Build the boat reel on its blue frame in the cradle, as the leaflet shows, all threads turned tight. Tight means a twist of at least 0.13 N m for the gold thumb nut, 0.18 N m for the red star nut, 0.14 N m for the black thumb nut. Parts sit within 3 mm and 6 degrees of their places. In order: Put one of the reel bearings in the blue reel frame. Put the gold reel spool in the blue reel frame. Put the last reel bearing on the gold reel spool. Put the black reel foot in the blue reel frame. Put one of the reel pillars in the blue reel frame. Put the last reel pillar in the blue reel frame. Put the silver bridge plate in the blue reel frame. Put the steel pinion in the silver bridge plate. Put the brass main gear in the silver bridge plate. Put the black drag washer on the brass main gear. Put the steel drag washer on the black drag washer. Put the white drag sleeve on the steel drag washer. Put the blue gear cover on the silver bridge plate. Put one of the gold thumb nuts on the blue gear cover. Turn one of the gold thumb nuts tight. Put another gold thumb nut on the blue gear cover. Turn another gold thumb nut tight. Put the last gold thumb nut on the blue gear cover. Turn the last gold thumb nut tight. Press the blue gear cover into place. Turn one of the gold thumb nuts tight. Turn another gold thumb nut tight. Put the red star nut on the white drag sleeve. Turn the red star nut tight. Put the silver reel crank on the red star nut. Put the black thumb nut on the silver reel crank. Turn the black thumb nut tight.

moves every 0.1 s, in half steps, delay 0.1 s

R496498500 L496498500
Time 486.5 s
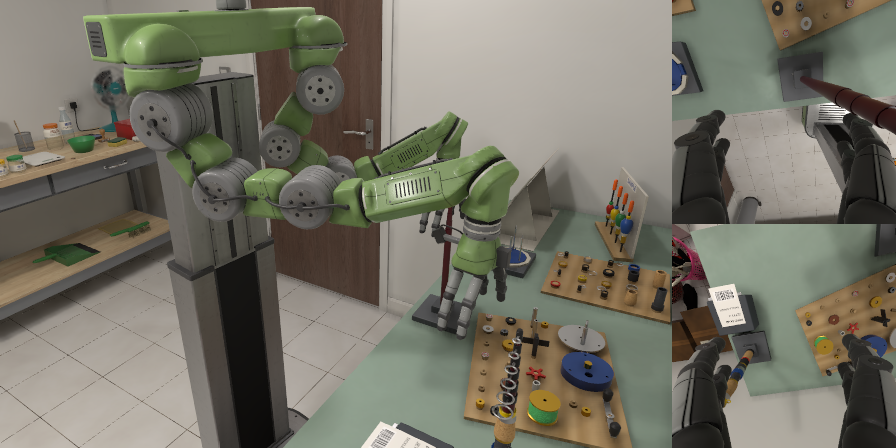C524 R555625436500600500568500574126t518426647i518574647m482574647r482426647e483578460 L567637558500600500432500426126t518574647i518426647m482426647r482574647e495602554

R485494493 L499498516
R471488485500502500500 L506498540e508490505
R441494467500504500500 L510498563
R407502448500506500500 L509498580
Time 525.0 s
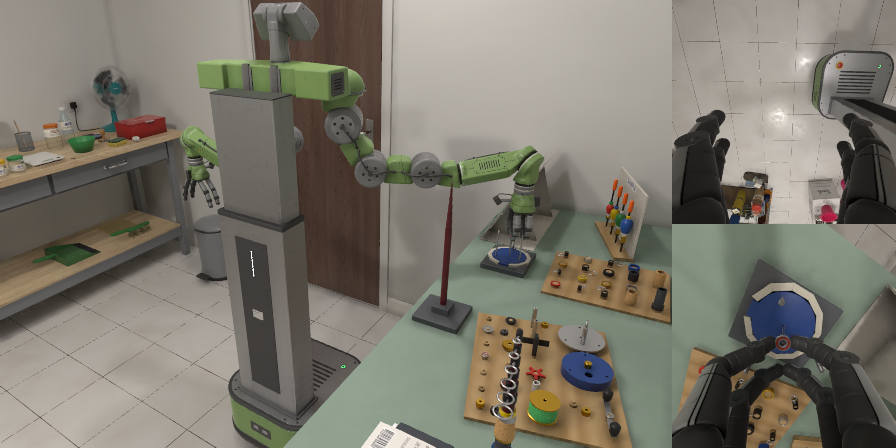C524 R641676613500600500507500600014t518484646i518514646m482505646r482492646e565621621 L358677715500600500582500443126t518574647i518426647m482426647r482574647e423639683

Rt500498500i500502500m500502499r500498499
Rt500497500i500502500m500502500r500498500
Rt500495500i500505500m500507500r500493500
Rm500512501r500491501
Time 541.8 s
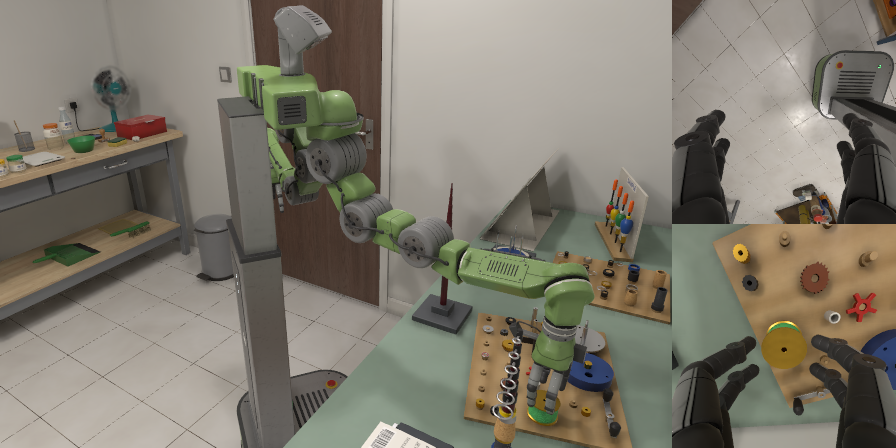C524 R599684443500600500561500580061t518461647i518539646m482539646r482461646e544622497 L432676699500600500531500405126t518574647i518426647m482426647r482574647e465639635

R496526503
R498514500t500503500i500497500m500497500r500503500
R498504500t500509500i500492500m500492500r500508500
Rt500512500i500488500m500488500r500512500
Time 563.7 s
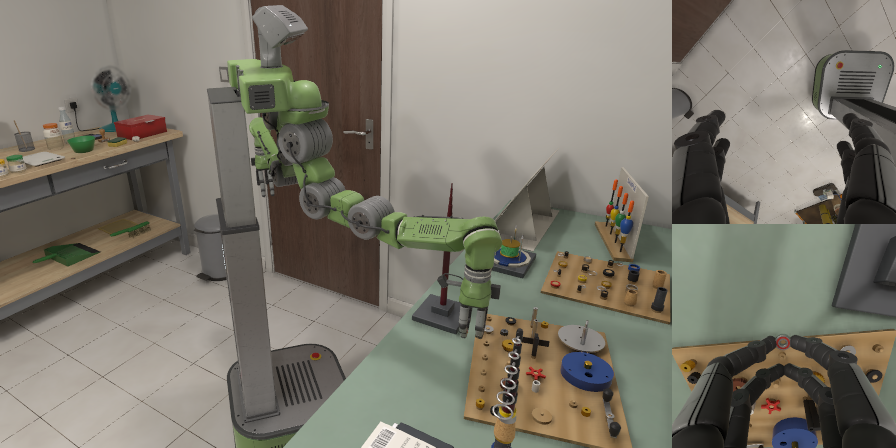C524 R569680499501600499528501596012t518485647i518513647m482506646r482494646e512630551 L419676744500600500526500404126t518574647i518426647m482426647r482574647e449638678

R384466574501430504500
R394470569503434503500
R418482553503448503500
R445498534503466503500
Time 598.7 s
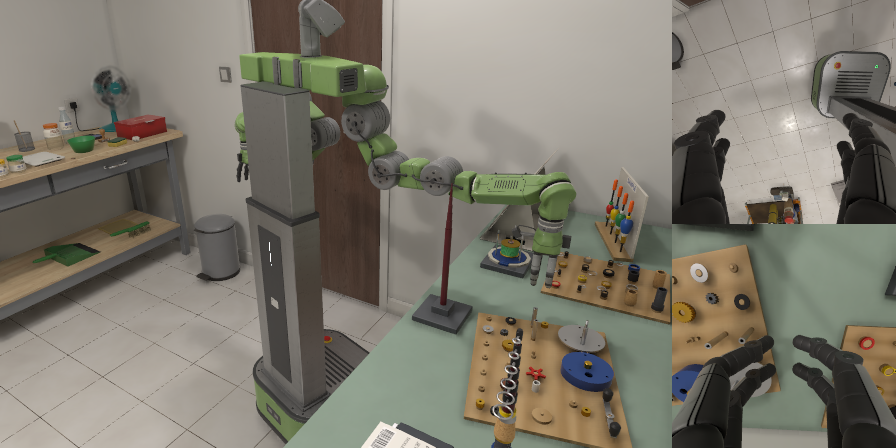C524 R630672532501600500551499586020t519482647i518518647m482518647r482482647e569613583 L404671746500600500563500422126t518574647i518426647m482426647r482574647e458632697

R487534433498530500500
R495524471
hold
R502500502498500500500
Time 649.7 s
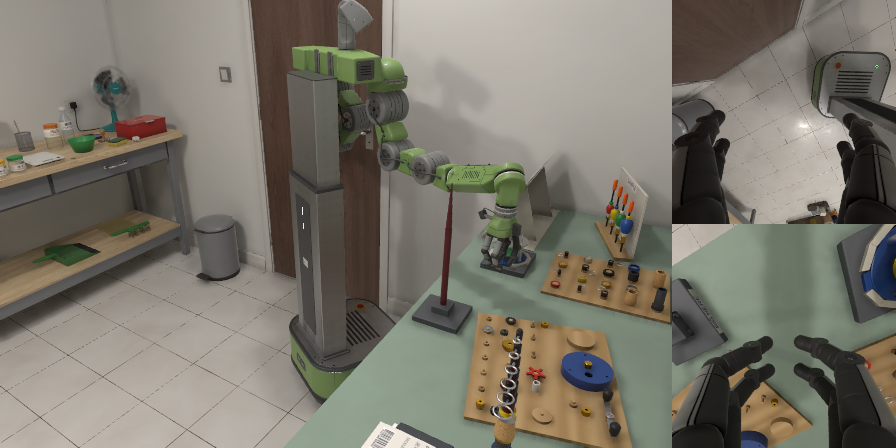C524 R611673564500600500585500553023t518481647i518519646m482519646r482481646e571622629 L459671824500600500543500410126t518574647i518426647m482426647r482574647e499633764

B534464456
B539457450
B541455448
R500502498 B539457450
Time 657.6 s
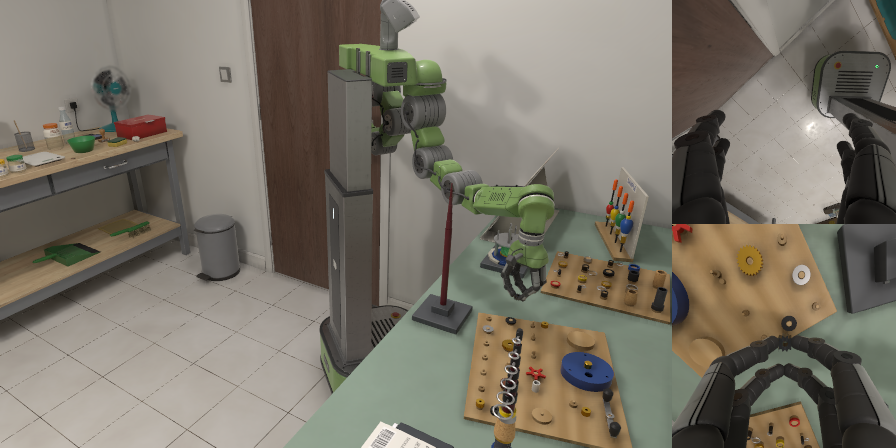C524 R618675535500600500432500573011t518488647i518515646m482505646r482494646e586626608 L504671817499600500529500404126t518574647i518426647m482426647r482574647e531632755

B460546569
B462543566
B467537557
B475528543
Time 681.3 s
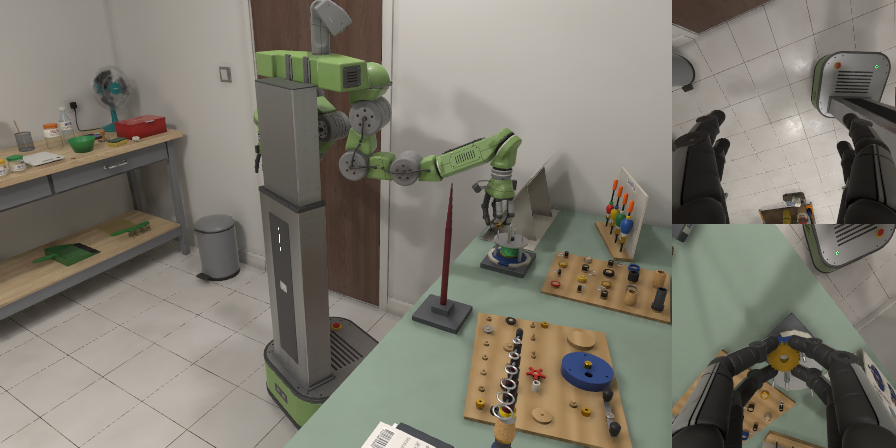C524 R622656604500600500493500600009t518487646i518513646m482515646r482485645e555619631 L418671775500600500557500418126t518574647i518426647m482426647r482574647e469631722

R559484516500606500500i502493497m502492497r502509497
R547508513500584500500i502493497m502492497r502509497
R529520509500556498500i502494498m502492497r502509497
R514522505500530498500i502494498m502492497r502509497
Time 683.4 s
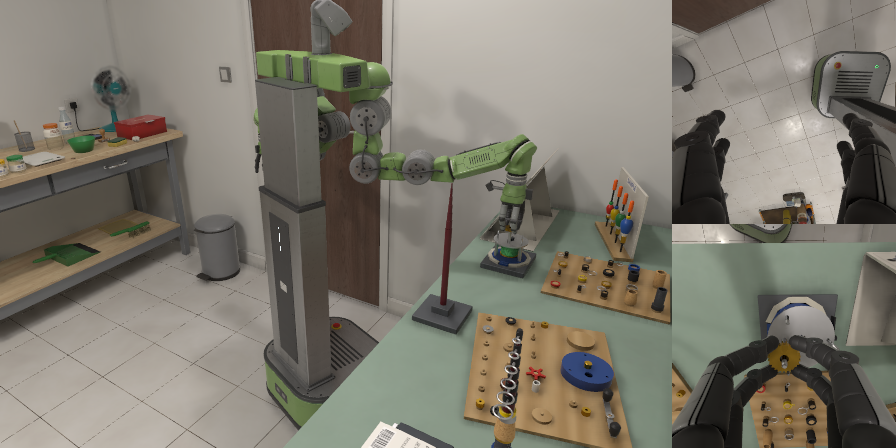C524 R632666608500600500555500584010t519487646i518514646m482516646r482485646e561622631 L419671775500600500557500418126t518574647i518426647m482426647r482574647e469631722

Ri502495498m502494498r501506498
Ri502495498m502494498r501506498
Ri502496498m502494498r501506498
R498502500i502496498m502494498r501506498
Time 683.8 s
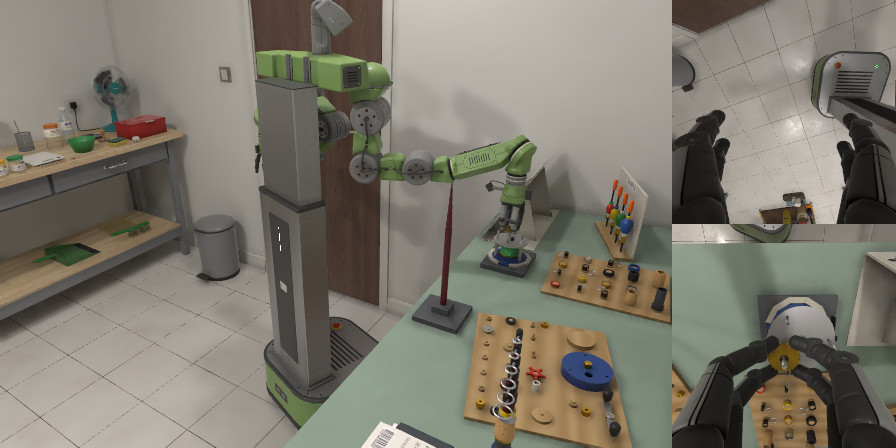C524 R632666608500600500555500584010t519487646i518513646m482516646r482485646e561622632 L419671775500600500557500418126t518574647i518426647m482426647r482574647e469631722

R498514500i502496498m502494498r501506498
R498528500i502495499m502494498r501506498
R498544502i502495499m502494498r501506498
R496544500i502495499m502493498r501507498
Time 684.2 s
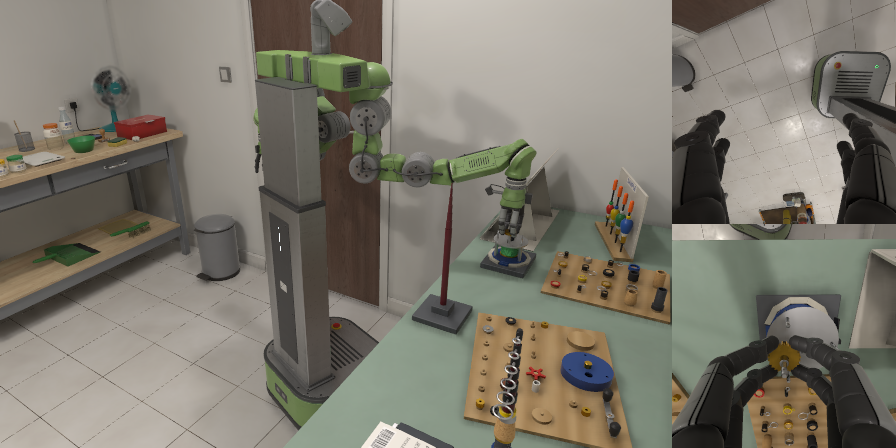C524 R632670608500600500555500584010t519487646i518514646m482516646r482485646e561623632 L419671775500600500557500418126t518574647i518426647m482426647r482574647e469631722

R496532500i502495498m502494498r501506498
R498514500t500501500i501497499m501496499r501504499
R498504502i500499500m500499500r500501500
Rt500499500i500501500m500501500r500499500
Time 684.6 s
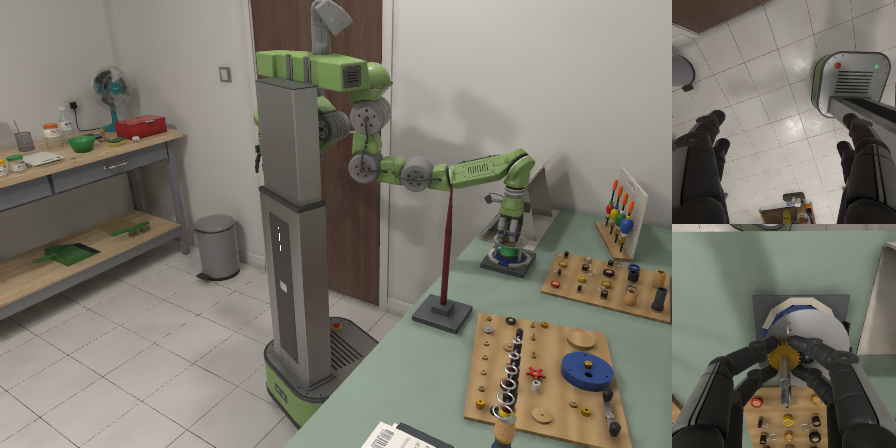C524 R632676608500600500555500584010t519487646i518513646m482516646r482484646e560627632 L419671775500600500557500418126t518574647i518426647m482426647r482574647e469631722

Rt500499500i500502500m500502500r500499500
Rt500498500i500503500m500502500r500498500
Rt500497500i500503500m500502500r500498500
Rt500496500i500503500m500503500r500497500
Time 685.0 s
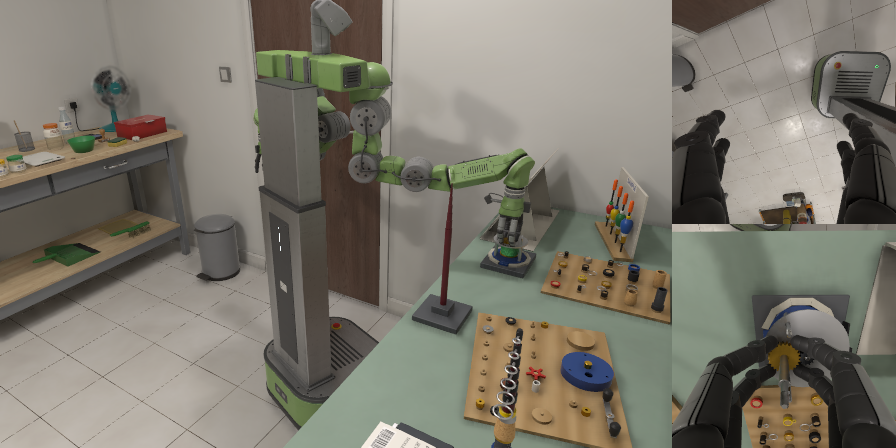C524 R632676608500600500555500584015t519485646i518516646m482519646r482482646e560627632 L419671775500600500557500418126t518574647i518426647m482426647r482574647e469631722

Rm500502500
Rt500497500i500503500m500501500r500499500
hold
Rt500498500
hold
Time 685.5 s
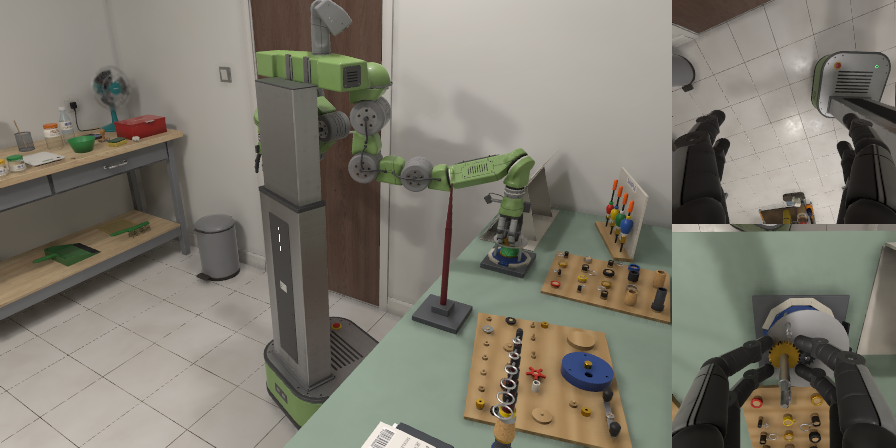C524 R632676608500600500555500584023t519480646i518520646m482520646r482480646e560627632 L419671775500600500557500418126t518574647i518426647m482426647r482574647e469631722

hold
R498482500
R498462500
R498444500
R496432498t499496500i500504500m500503500r500496500
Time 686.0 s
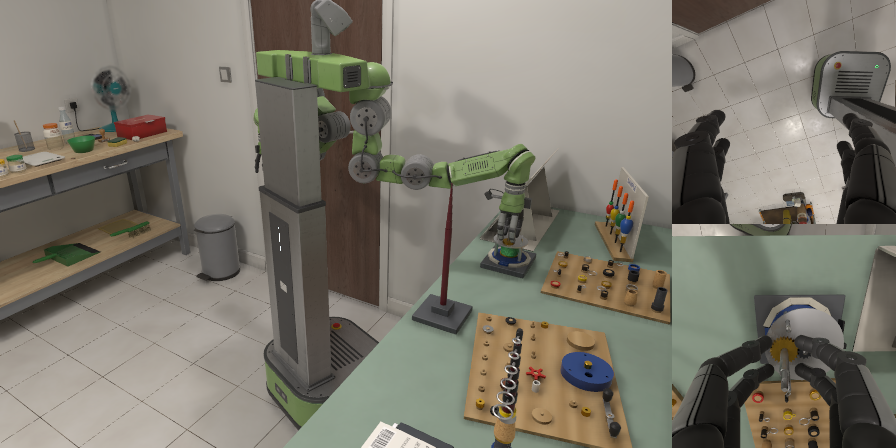C524 R632672608500600500555500584024t519480646i518520646m482520646r482480646e560626632 L419671775500600500557500418126t518574647i518426647m482426647r482574647e469631722

R494416481500506500500t499494500i500506500m500506500r500494500
R486410458500514500500
R474442419500528500500t500497500e506462464
R463486382502538502500e503490450
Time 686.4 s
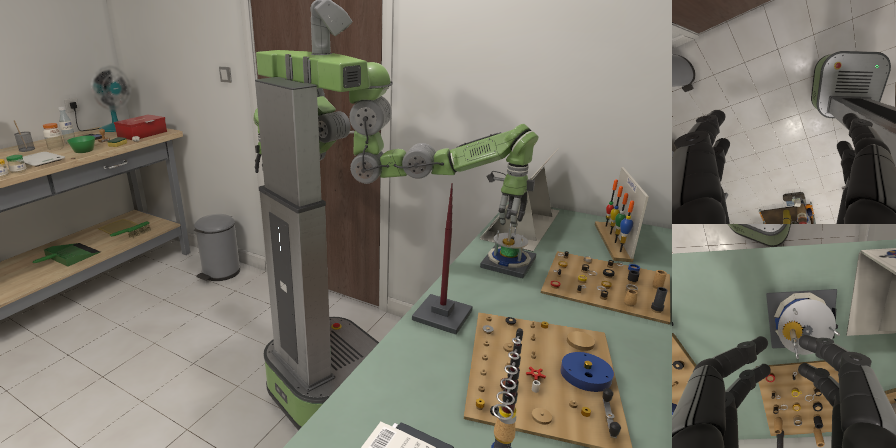C524 R630654599501600500563500578035t518474646i518526647m482526646r482475646e561614628 L419671775500600500557500418126t518574647i518426647m482426647r482574647e469631722

R458526359502546502500e502514440 Le500500500
R457546349500550500500
R453558345498552500500
R453558345498552500500
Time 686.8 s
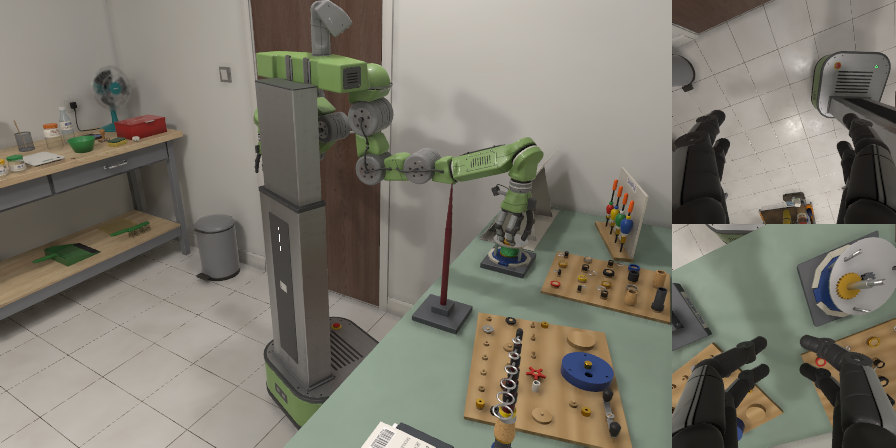C524 R621663569500600501586500551036t518474646i518526647m482526646r482474646e562617614 L419671775500600500557500418126t518574647i518426647m482426647r482574647e469631722

R453556347496550500500
R453556347496550500500
R454560353496548500500
R459564365496544498500
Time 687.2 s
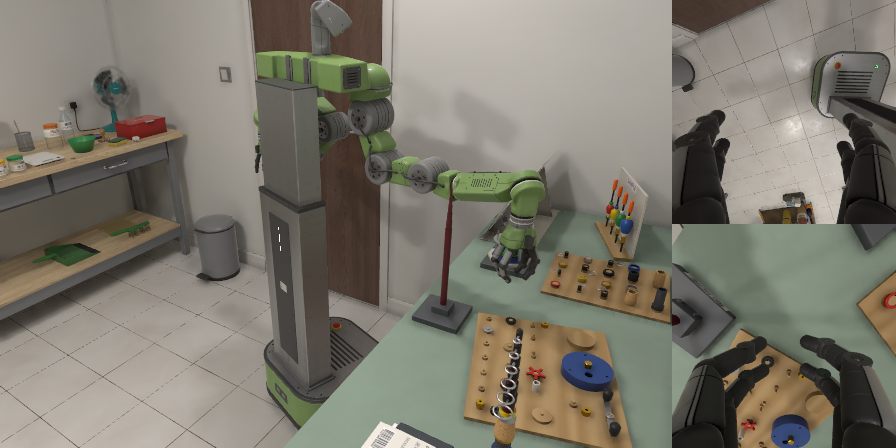C524 R613673541499600502598500522036t518474646i518526647m482526646r482474646e563618600 L419671775500600500557500418126t518574647i518426647m482426647r482574647e469631722

R470570401496534498500
R480568438496522500500e502510458 Le500498500
R491546473e502514482
hold
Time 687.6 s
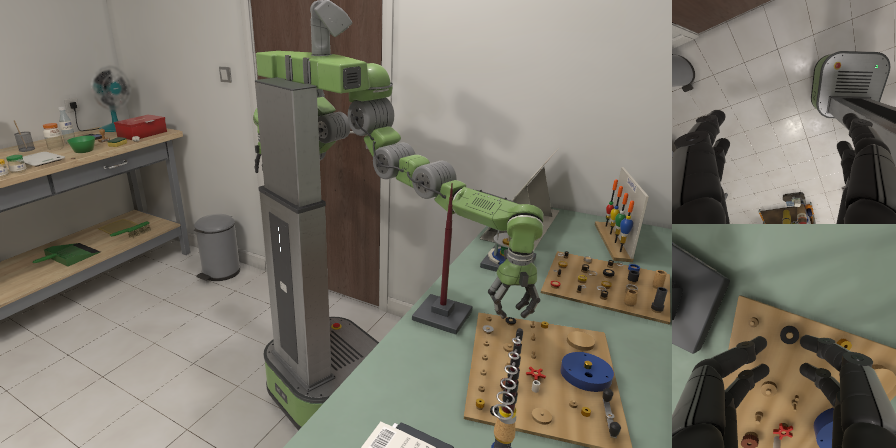C524 R607687522499600502600501500036t518474646i518526647m482526646r482474646e564616584 L419671775500600500557500418126t518574647i518426647m482426647r482574647e469631723

R502502502496500498500
hold
hold
hold
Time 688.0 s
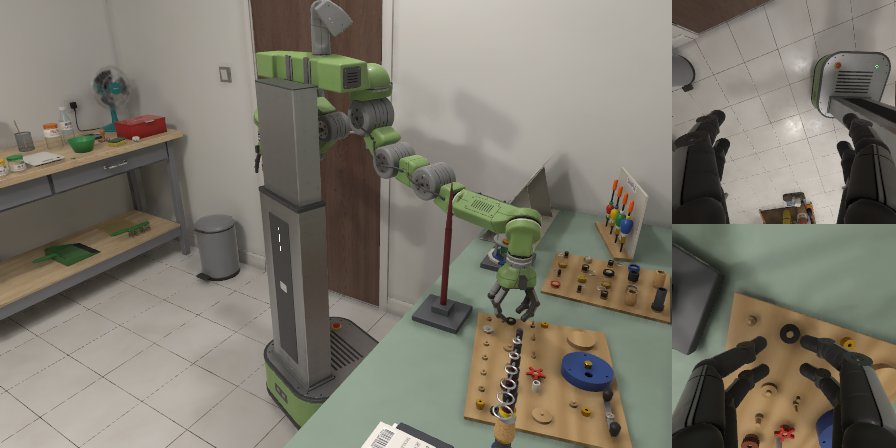C524 R608688522500600500600500500036t518474646i518526647m482526646r482474646e564617585 L419671775500600500557500418126t518574647i518426647m482426647r482574647e469631723

hold
hold
R502498502
hold
hold
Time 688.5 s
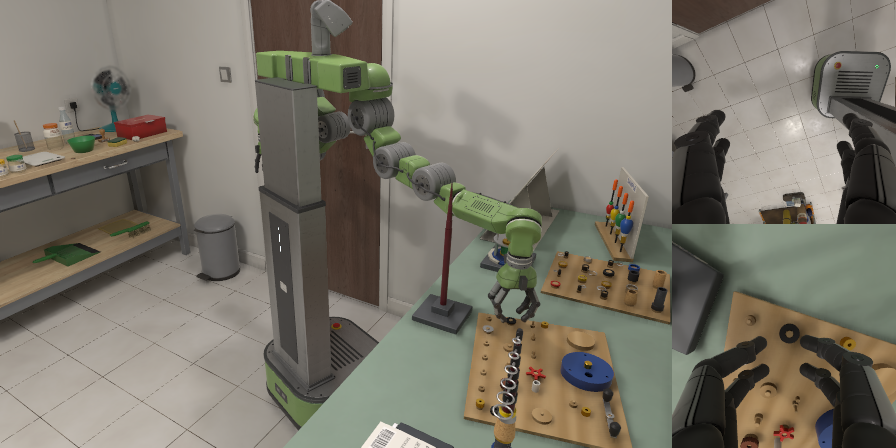C524 R608688522500600500600500500036t518474646i518526647m482526646r482474646e564617585 L419671775500600500557500418126t518574647i518426647m482426647r482574647e469631722

R498500502
hold
R502502502e504484496
R510508503
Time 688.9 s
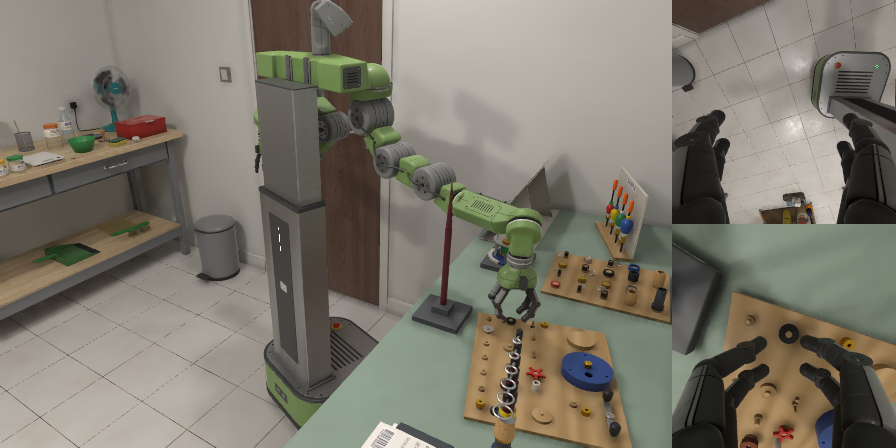C524 R608688522500600500600500500036t518474646i518526647m482526646r482474646e564617585 L419671775500600500557500418126t518574647i518426647m482426647r482574647e469631722

R512518503
R506530503
R500528500
R498522502
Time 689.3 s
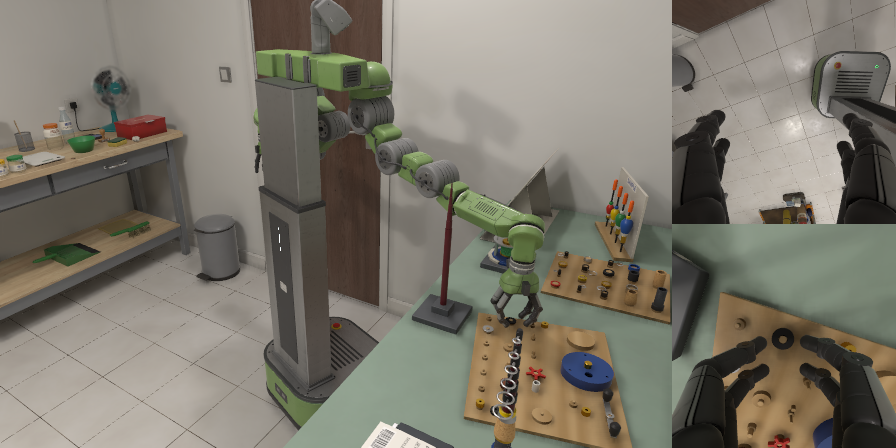C524 R610694522500600501600500500036t518474646i518526647m482526646r482474646e566615583 L419671775500600500557500418126t518574647i518426647m482426647r482574647e469631722

R498512502t500505500i500495500m500495500r500505500
R498504502t500510500i500490500m500490500r500510500
Rt500502499i500496499m500496499r500504499
Rt500506498i500490497m500491497r500509497
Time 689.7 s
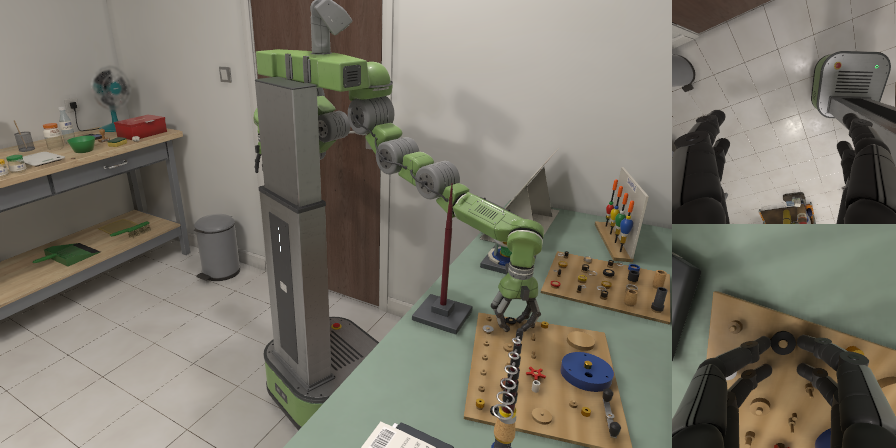C524 R610696522500600500600500500025t518480646i518521647m482521646r482479646e566615583 L419671775500600500557500418126t518574647i518426647m482426647r482574647e469631722

Rt500499500i500499500m500498500r500502500
Rt500498501i500502501m500498501r500502501
Rm500500502r500501502
Rt500502500i500497499r500501500
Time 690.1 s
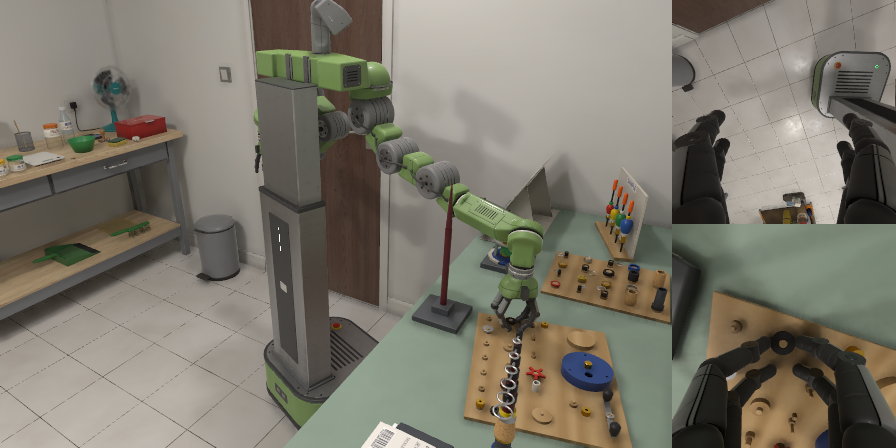C524 R610696522500600500600500500027t518478647i518521647m482518646r482483646e566615583 L419671775500600500557500418126t518574647i518426647m482426647r482574647e469631722

Rt500506498i500491497m500494498r500506498
Rt500502500i500498500m500498500r500501500
Rm500499500
Rt500504499i500495499m500496499r500504499
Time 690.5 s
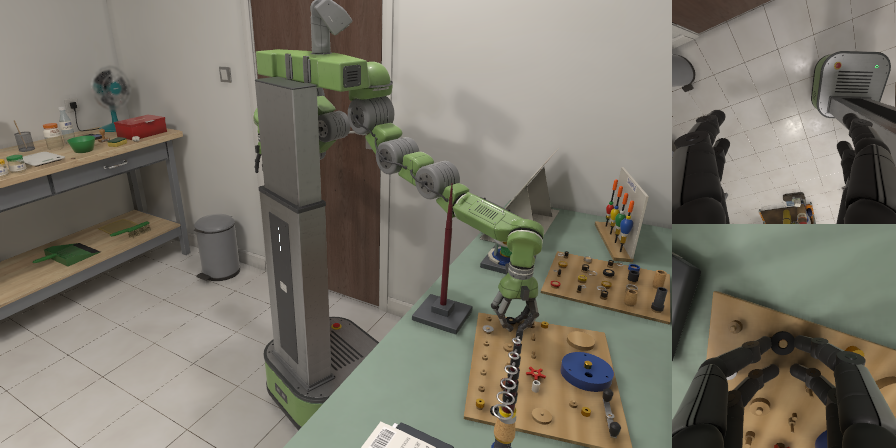C524 R610696522500600500600500500024t518479647i518519647m482515646r482485646e566615583 L419671775500600500557500418126t518574647i518426647m482426647r482574647e469631722

Rt500507498i500490497m500492497r500508497
hold
Rt500507498i500490497m500494498r500506498
hold
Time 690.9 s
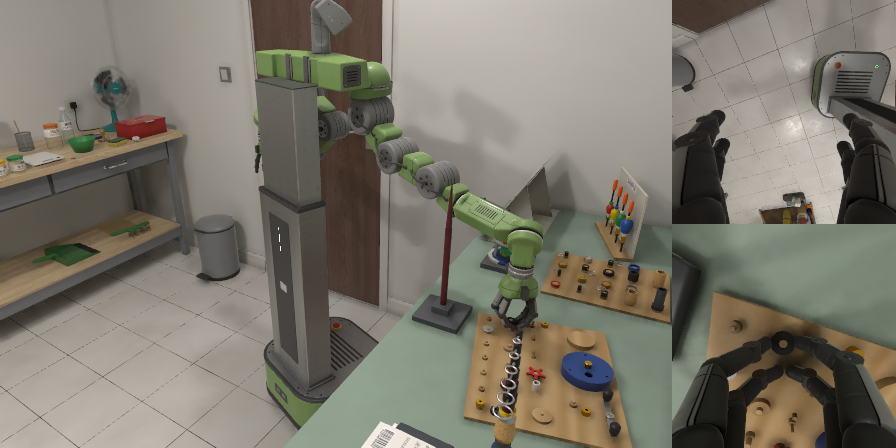C524 R610696522500600500600500500022t518480646i518518646m482508643r482492643e566615583 L419671775500600500557500418126t518574647i518426647m482426647r482574647e469631722

Ri500490497
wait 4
R498496502
hold
hold
hold
R498484502
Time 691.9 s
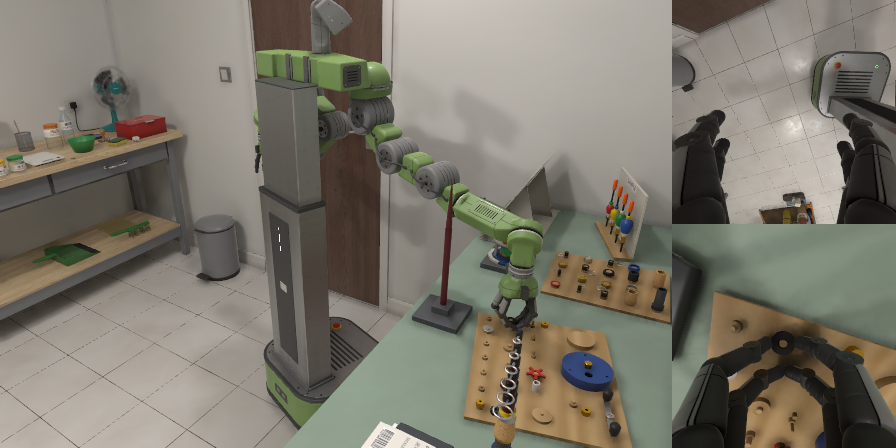C524 R610695522500600500600500500021t518481646i518518646m482507643r482493643e566615583 L419671775500600500557500418126t518574647i518426647m482426647r482574647e469631722

R499464506
R504442519
R510430541500498502500
R521430576500496502500e496516556
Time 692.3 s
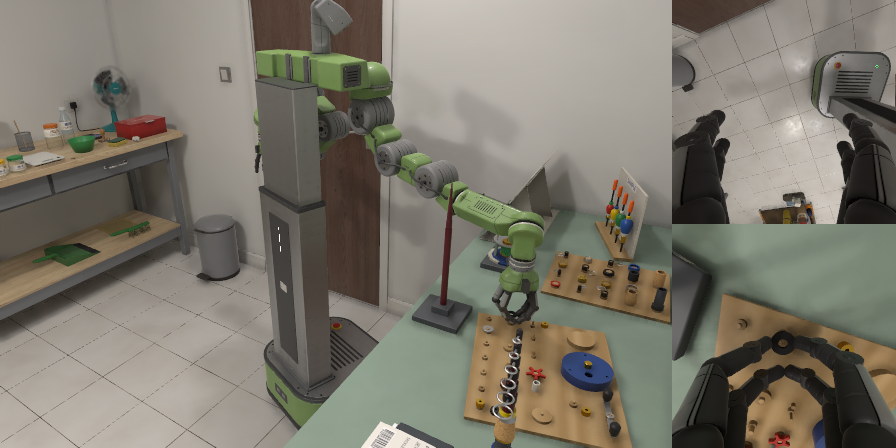C524 R610689523500600500600500500021t518481646i518518646m482507643r482493643e565615585 L419671775500600500557500418126t518574647i518426647m482426647r482574647e469631722

R534434608500494500500
R540440629502494500500
R543444639502492500500
R544446643502492502500
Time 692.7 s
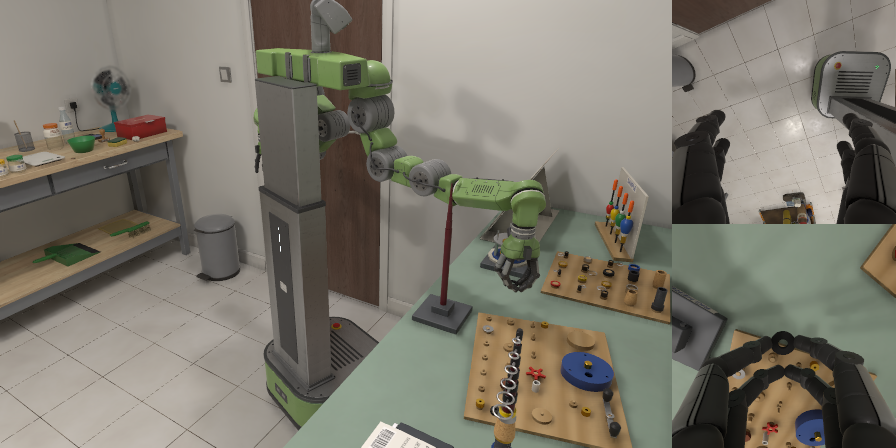C524 R617674546500600499600500504021t518481646i518518646m482507643r482493643e564619604 L419671775500600500557500418126t518574647i518426647m482426647r482574647e469631722

R544446643502492502500
R544446641504492500500
R543446639504492500500
R541448635504494500500
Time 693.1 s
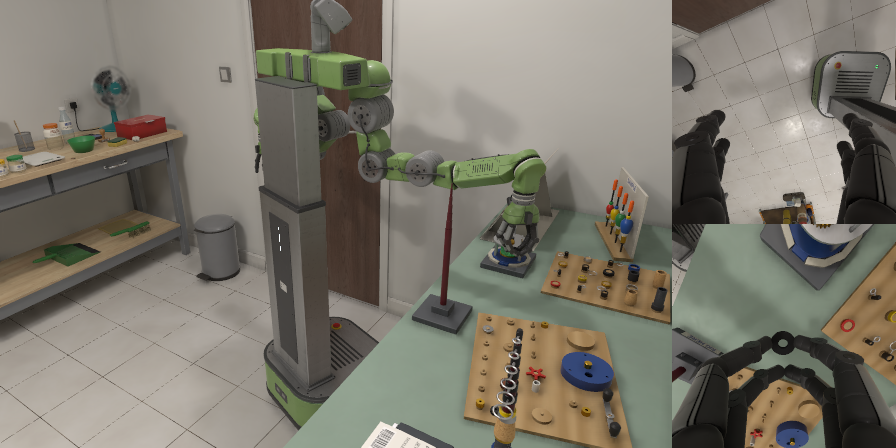C524 R625664571500600499600500509021t518481646i518518646m482507643r482493643e563616616 L419671775500600500557500418126t518574647i518426647m482426647r482574647e469631722

R538454624502494500500
R529480593
R518504560502496502500e508504521
R507516529
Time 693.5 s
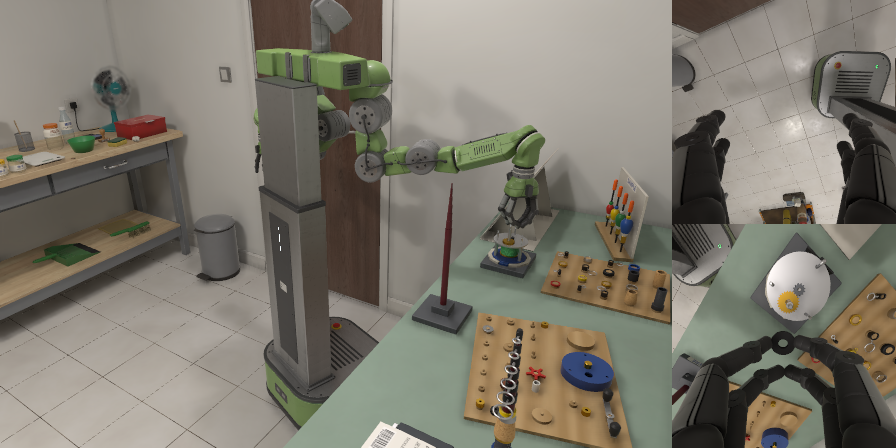C524 R633656597500600499599500513021t518481646i518518646m482507643r482493643e564612627 L419671775500600500557500418126t518574647i518426647m482426647r482574647e469631722

R501512508
R498506500
R498502500502500498500
hold
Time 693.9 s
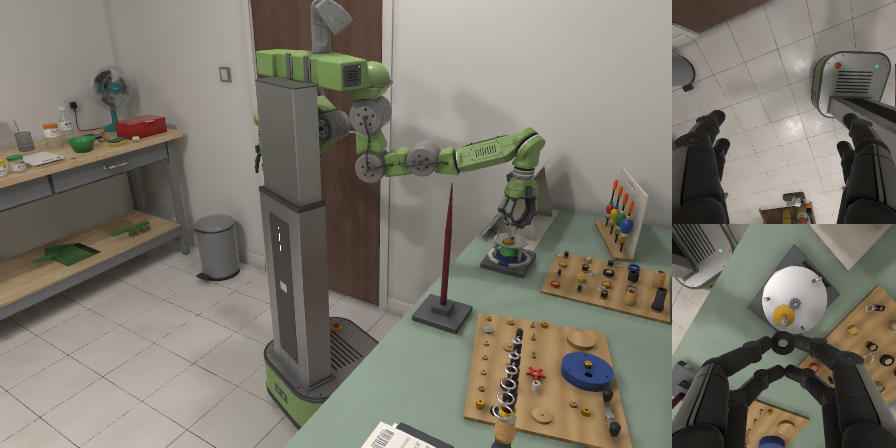C524 R634659599499600500599501514021t518481646i518518646m482507643r482493643e564613628 L419671775500600500557500418126t518574647i518426647m482426647r482574647e469631722

hold
R497500512
R496502520
R496502522
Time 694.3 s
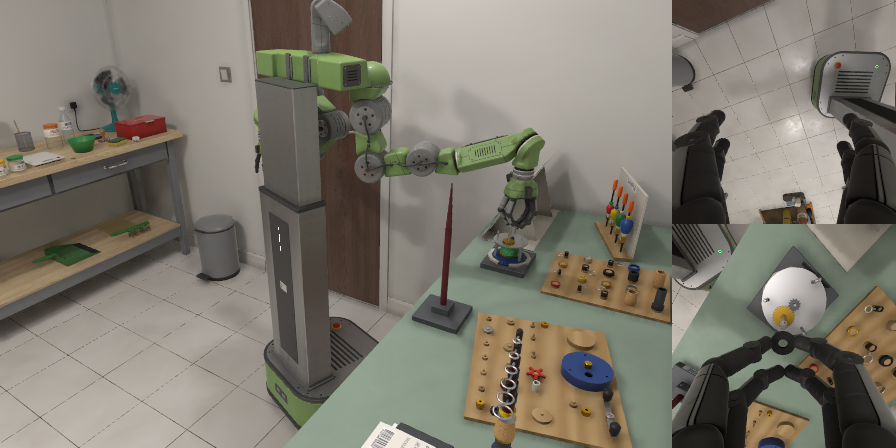C524 R634659600500600500599500514021t518481646i518518646m482507643r482493643e564613628 L419671775500600500557500418126t518574647i518426647m482426647r482574647e469631722

R496504518
R499510510
R498520502
R498526500
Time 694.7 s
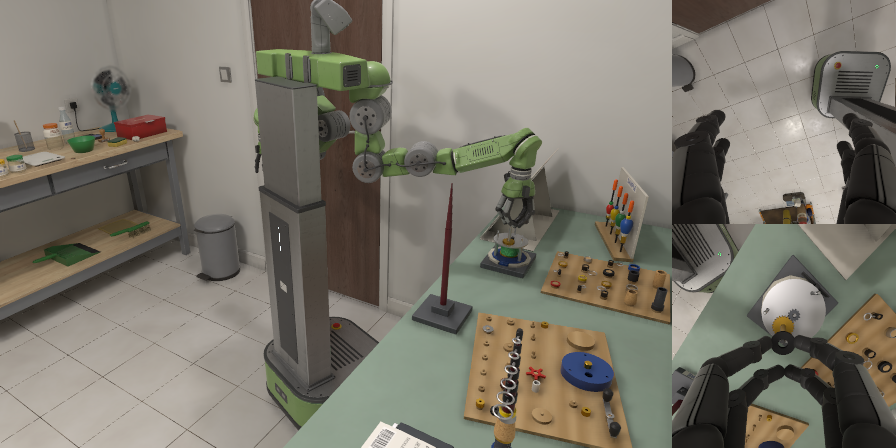C524 R634660604500600500599500514021t518481646i518518646m482507643r482493643e563614630 L419671775500600500557500418126t518574647i518426647m482426647r482574647e469631722

R498526500
R498518500
R498510500
hold
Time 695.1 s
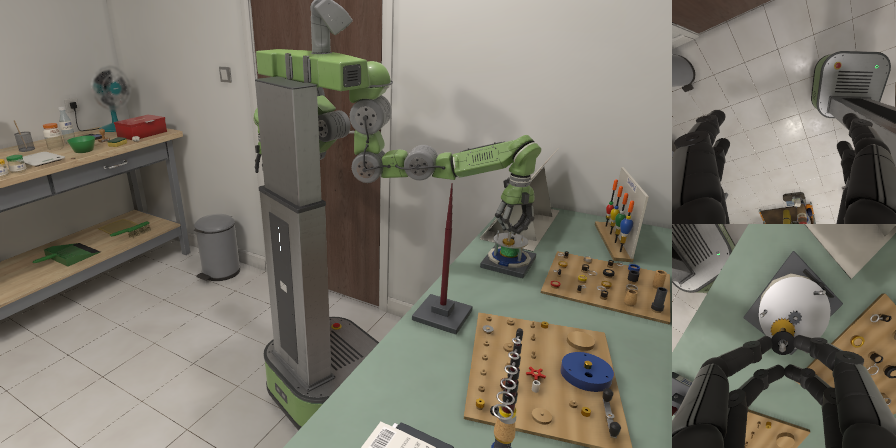C524 R634665604500600500599500514021t518481646i518518646m482507643r482493643e562617630 L419671775500600500557500418126t518574647i518426647m482426647r482574647e469631722

R498502502i500489496
hold
R498498500
hold
